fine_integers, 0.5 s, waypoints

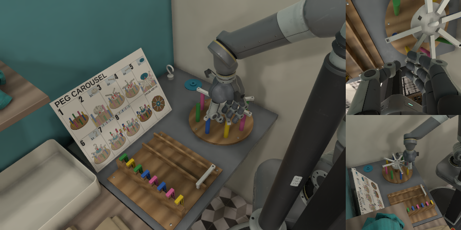R 310 301 148, 6 -8 -100, 69 -72 10, 14, tips 0 -19 175, 30 18 178, 0 18 178, -30 18 178. Base. Camera -388 292 847, 68 20 -71, 24 -97 -4
31008,30080,14844,28285,11296,331,1362,0,-1919,17477,3034,1805,17810,0,1773,17822,-3034,1819,17770,0,0,0

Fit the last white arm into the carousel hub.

19439,32299,14766,19633,24118,689,1710,0,-2127,17583,3034,1824,17808,0,1877,17821,-3034,1843,17769,8,0,6
